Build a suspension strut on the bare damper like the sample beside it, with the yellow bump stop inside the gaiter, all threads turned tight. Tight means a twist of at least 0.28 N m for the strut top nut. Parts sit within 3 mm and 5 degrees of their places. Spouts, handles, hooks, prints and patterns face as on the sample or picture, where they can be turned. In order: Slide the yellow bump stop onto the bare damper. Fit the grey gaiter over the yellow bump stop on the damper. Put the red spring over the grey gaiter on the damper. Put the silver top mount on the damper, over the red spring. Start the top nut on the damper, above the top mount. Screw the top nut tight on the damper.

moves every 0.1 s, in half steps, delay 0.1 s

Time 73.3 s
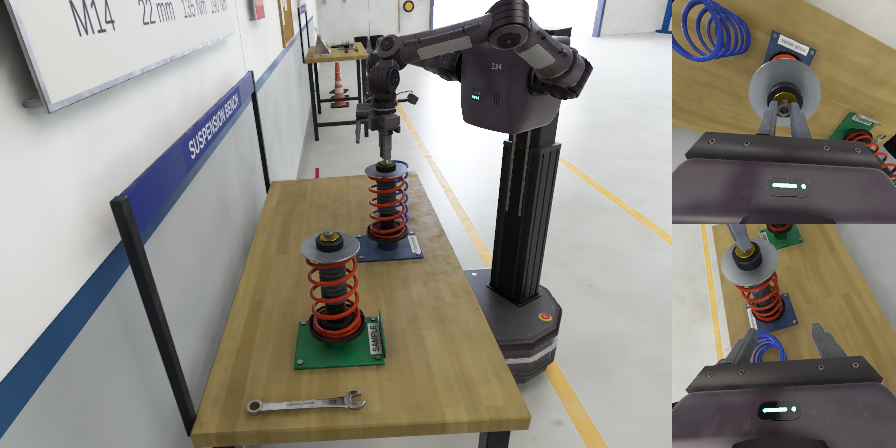C527 R524608601486571431402500520080e552553721 L531607556499600500528501404018e605523538

hold
hold
L504504499501546502500
L504504499501590502500e503482518
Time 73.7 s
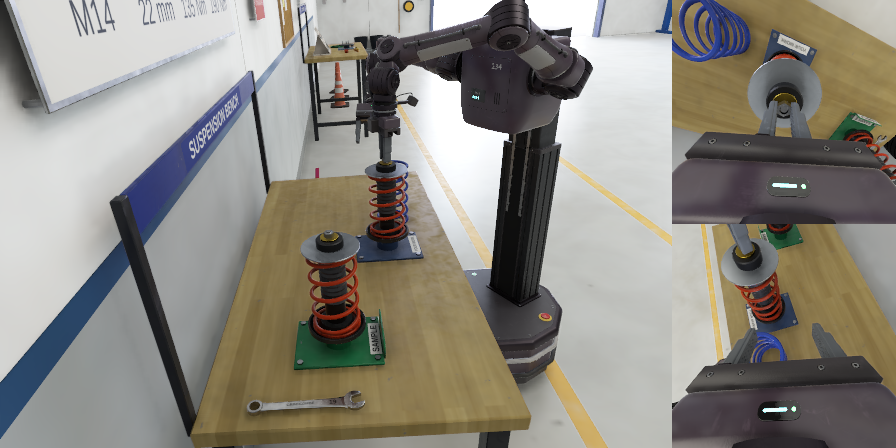C527 R524608601486571431402500520080e552553721 L531608556499600500524501403018e604523538

L504504499498604501500
L504504499499606503500
L504504499499608503500
L504504499498608501500e499496509
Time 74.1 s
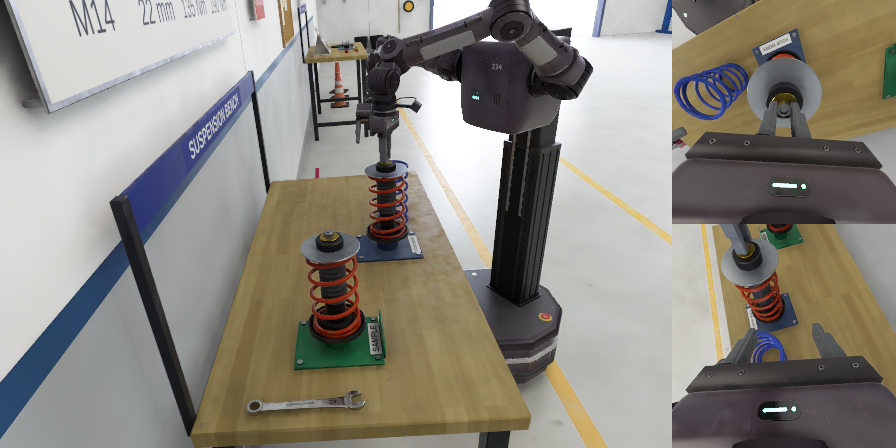C527 R524608601486571431402500520080e551553721 L531608556499600501439500421018e606517542

L504504499499606503500e496502501
L504504499499606503500e497500503
L504504499499608503500e496502501
L504504499499608503500e497506497
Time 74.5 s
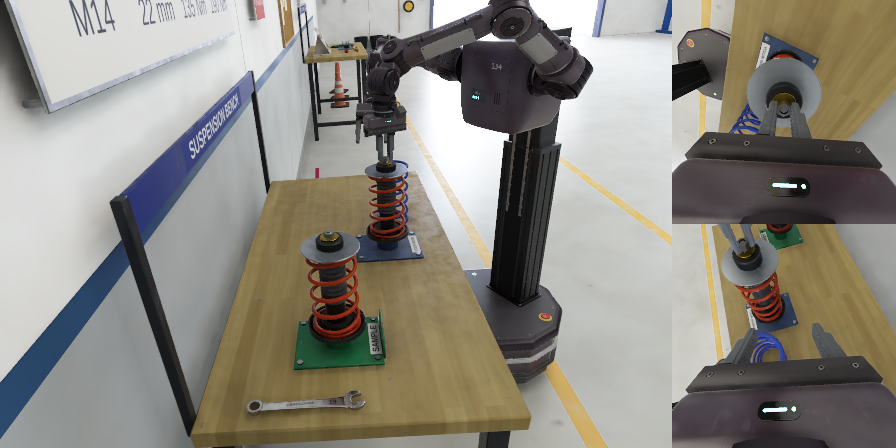C527 R524608601486571431402500520080e551553721 L531608556500600501400500490018e606517543

L503504497497606503500e497506499
L503504497499606504500e500502500
L503504497499606504500e499502498
L501504497499608504500e497504499
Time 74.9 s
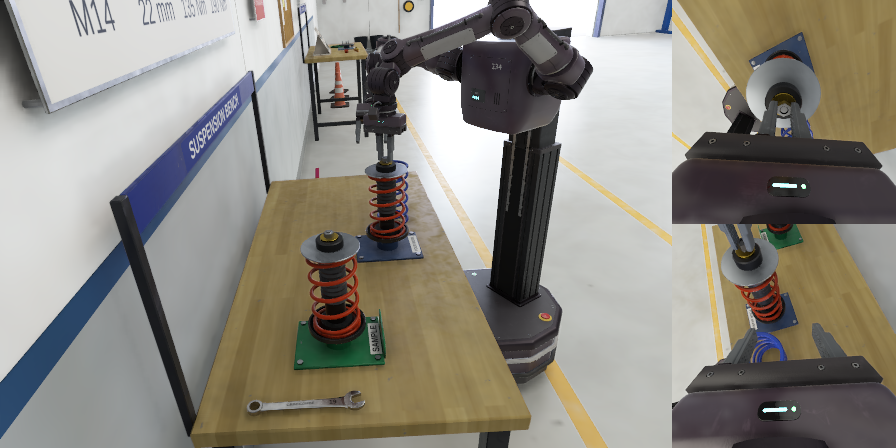C527 R524608601486571431402500520080e551553721 L531608556500600501424499565018e606517543

L502504499499608503500e497504499
L502502499499606503500e497504497
L502502499499606504500e498504494
L502502499499606504500e499502498
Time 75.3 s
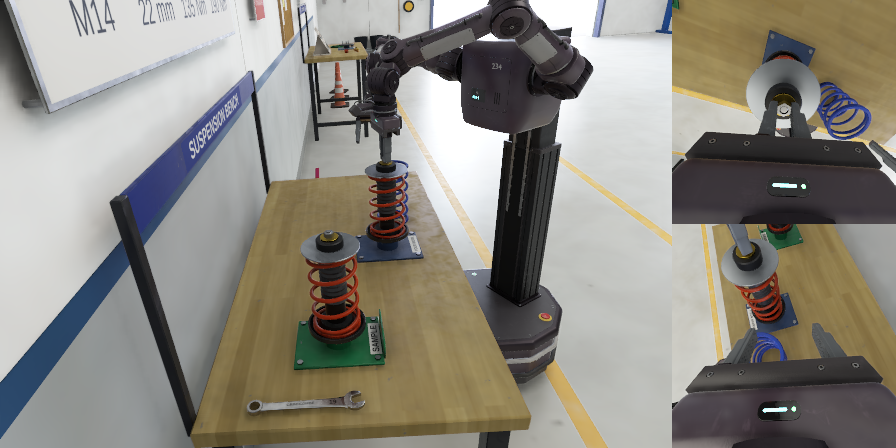C527 R524608601486571431402500520080e551553721 L531608556500600501485499599018e606517543

L502502499499608503500e498502501
L502502499499608503500e498504501
L502502499499606503500e497504499
L502502499499606503500e497504499
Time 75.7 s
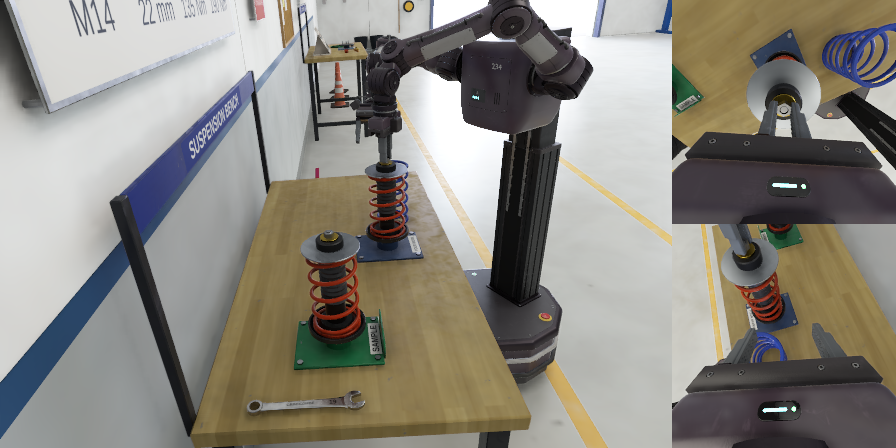C527 R524608601486571431402500520080e552553721 L531608556500600500562500579018e606517543

L502502499499608503500e498502501
L502502499499608503500e498502501
L502502499499606504500e499502498
L503502501501606504500
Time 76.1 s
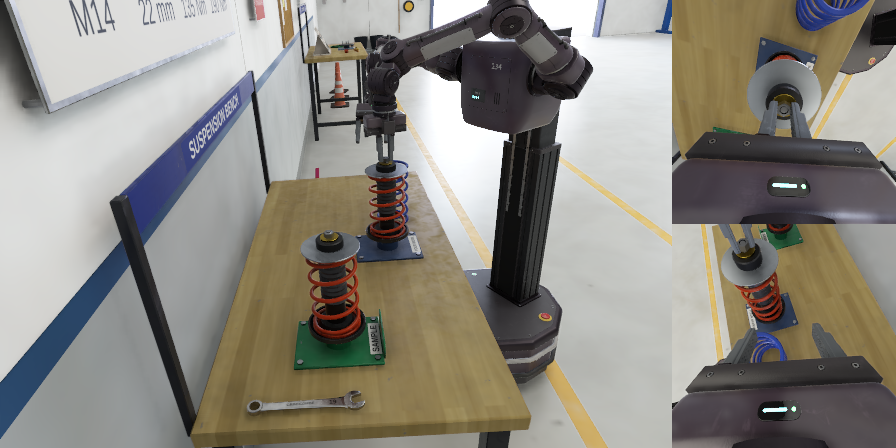C527 R524608601486571431402500520080e552553721 L531608556500600500600500509018e606517543

L503502501501608502500
L503502501499600503500
L504502501499562503500
L504502501501522502500
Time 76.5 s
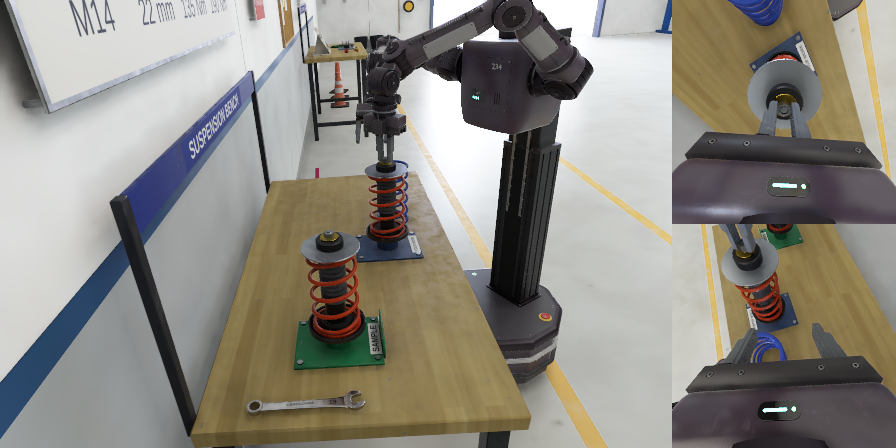C527 R524608601486571431402500520080e552553721 L531608556500600500580500440018e608513547

hold
hold
L504500499
L502498499501500502511
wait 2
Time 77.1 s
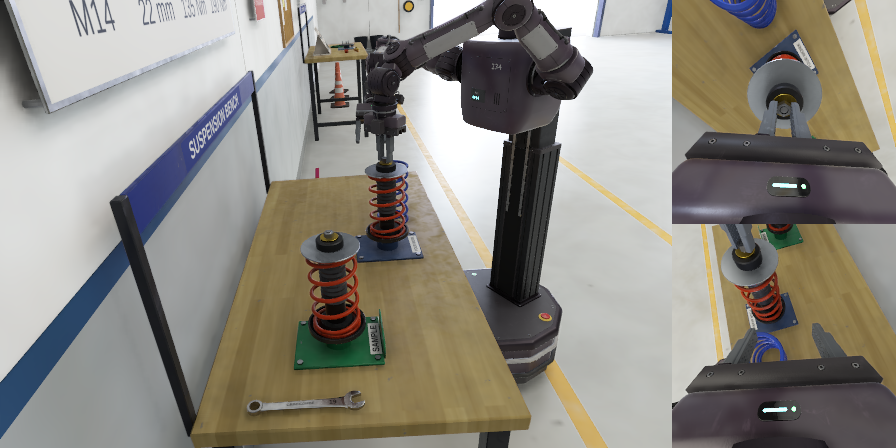C527 R524608601486571431402500520080e552553721 L531608556500600500577501436018e608513548

hold
L504498499501492502500
L504498499500456500500
L504498499502416499500
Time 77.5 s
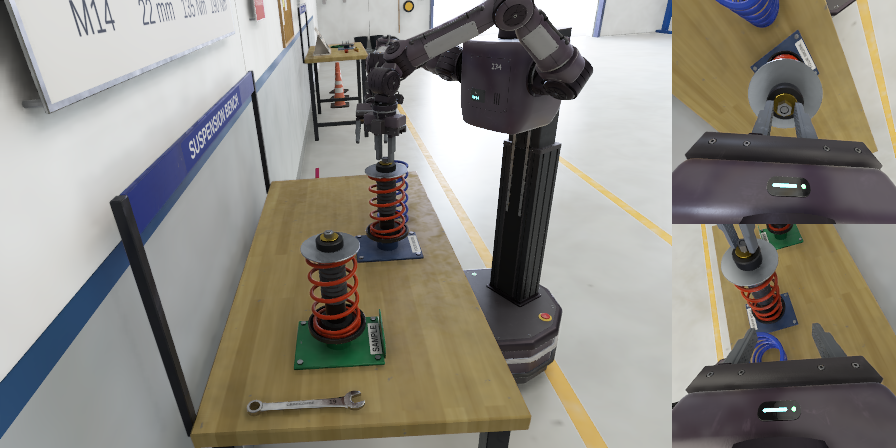C527 R524608601486571431402500520080e552553721 L531608556499600500586501449029e608513546

L502498499502400499500
L502498499500398500500
L504500501500396500500
L504500501502396499500
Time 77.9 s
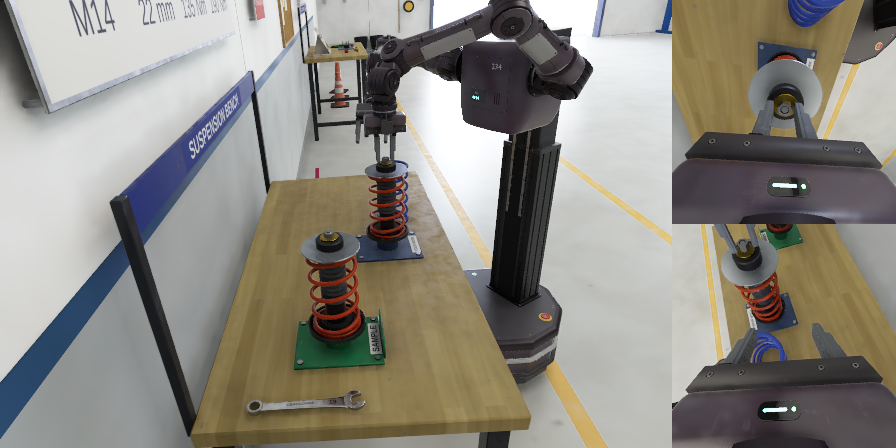C527 R524608601486571431402500520080e552553721 L531608556499600500599501515029e607517543

L504498499502396499500
L504498499500396500500
L502500499500396500500
L502500499502396499500e490518495
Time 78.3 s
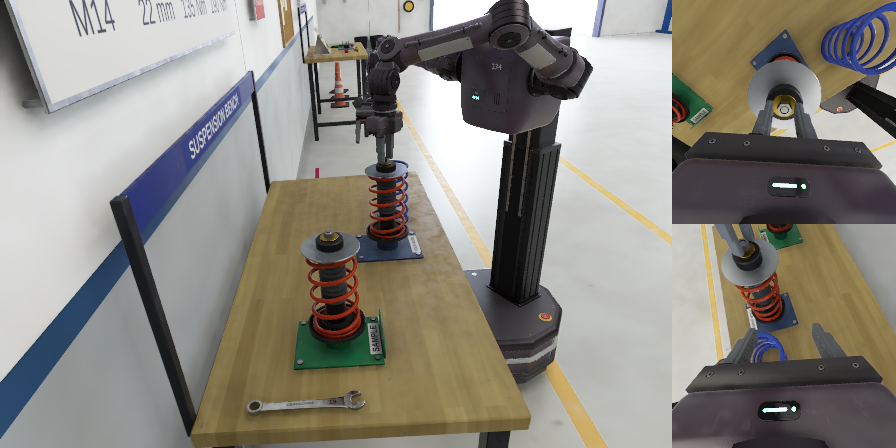C527 R524608601486571431402500520080e552553721 L531608556499600500549500587029e604524537

L504498499502398499500e494510500
L504498501500398500500e494506502
L504500501500396500500e495500506
L504500499502396499500e498498507
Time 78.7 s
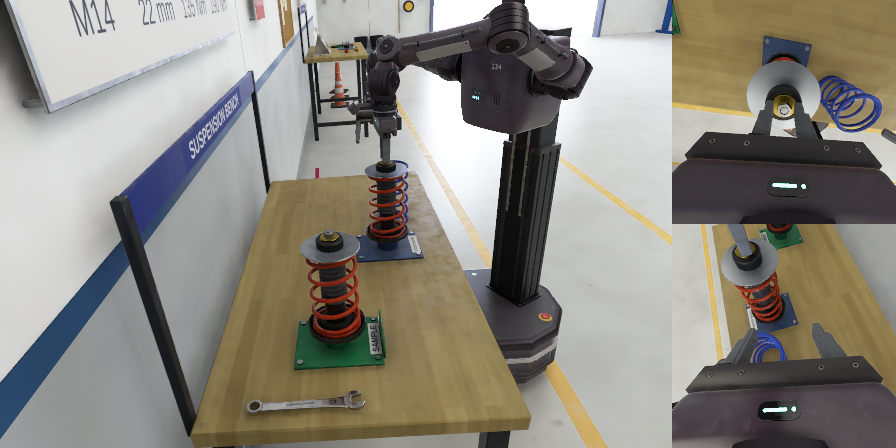C527 R524608601486571431402500520080e552553721 L531608556499600500482499598029e604525536

L504498499502396499500e495504504
L502498499500396500500e495504504
L502500499500396500500e495502506
L504500501502396499500e495504504
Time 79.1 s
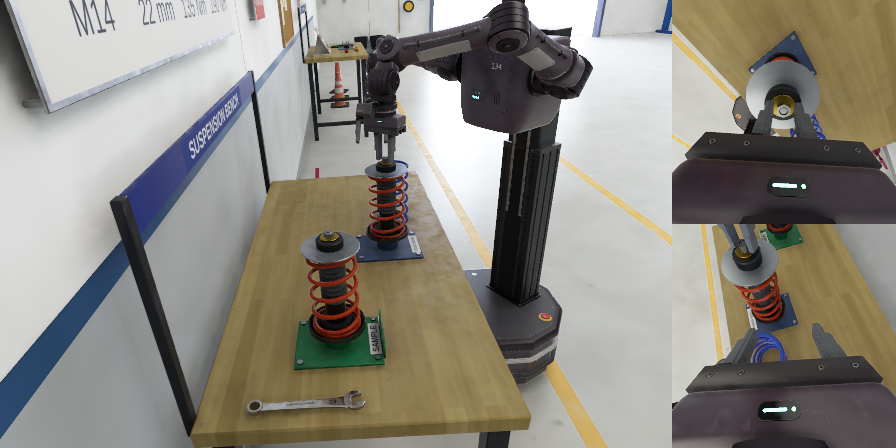C527 R524608601486571431402500520080e552553721 L531608555499600500412499547029e604524537

L504498501502396499500e497504503
L504498499502396499500e497502505
L504498499500396500500e495502506
L504498501500396500500e495502504
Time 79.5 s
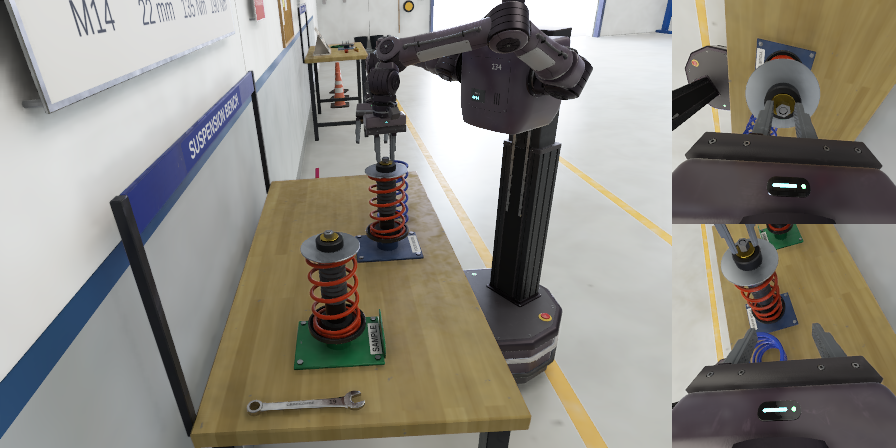C527 R524608601486571431402500520080e552553721 L531608556499600500405499469029e604524537

L504500501502396499500e495504504
L504500499502396499500e495504504
L502498499502396499500e495504504
L502498499502402499471e495504504
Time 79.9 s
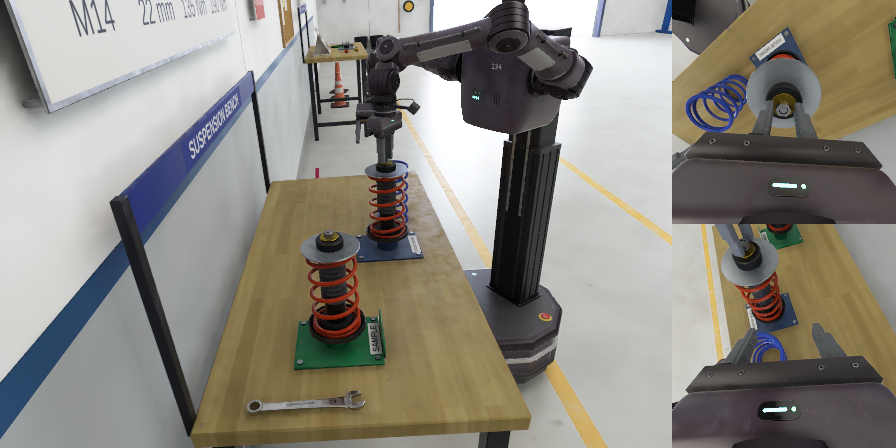C527 R524608601486571431402500520080e552553721 L531608556499600501456500410029e604524537

L504500499500438500500
L504500499500478500500
L504498499500496500500
hold
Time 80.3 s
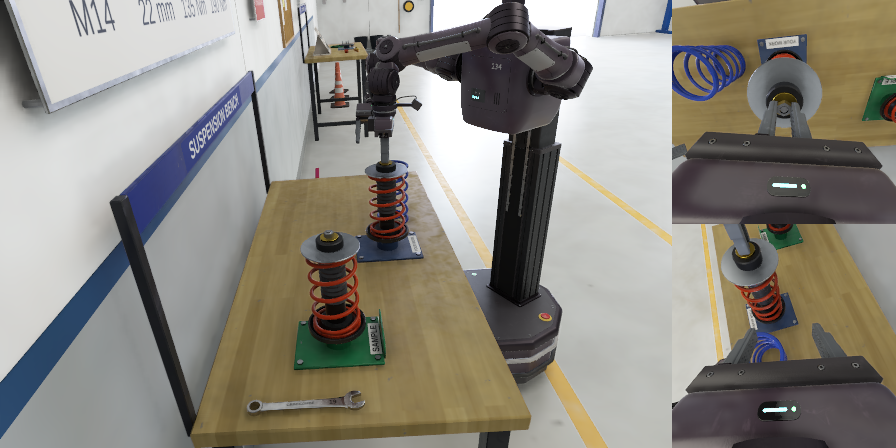C527 R524608601486571431402500520080e552553721 L531608556499600501483500401018e604525536

hold
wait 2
L504498499500544500500
L504498499498588501500
L504498499498602501500e505476522
